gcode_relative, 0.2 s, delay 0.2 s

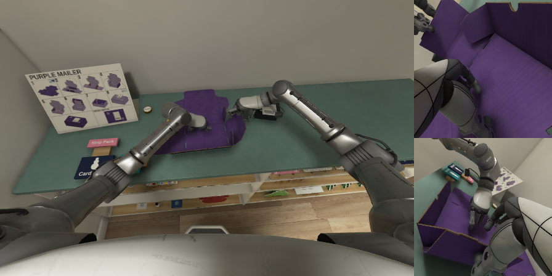R 637 -143 121, 4 28 -96, 11 95 28, 28, tips 15 21 123, 17 83 123, 7 47 80, -11 43 72. L 651 40 8, 26 0 -96, -8 100 -2, 31, tips 14 -18 122, 16 -83 124, 7 -47 80, -11 -43 72. Base. Head 0 55. Camera 124 0 704, 57 0 -82, 0 -100 0

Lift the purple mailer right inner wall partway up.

T1 G91 G1 X1.6 Y-13.7 Z6.7 A-2.1 B0.3 C0.0 S27.3
T1 M100 (thumb) -0.2 -0.9 -1.0
T2 G91 G1 X0.0 Y0.0 Z0.0 A0.0 B0.0 C0.0 S15.8
